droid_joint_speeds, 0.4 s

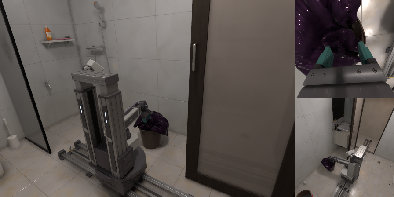R joints -9 13 21 -11 -88 -80, 491 38 361, 7 -18 -98, -100 0 -7, 70. Torso joints 70. Base. Camera -798 -859 1228, 77 52 -37, 54 -84 -5

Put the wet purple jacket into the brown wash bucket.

[0.00, 0.000, 0.000, 0.00, 0.00, 0.00, 0.25, 0.100, 0.000, 0.000, 0.000]
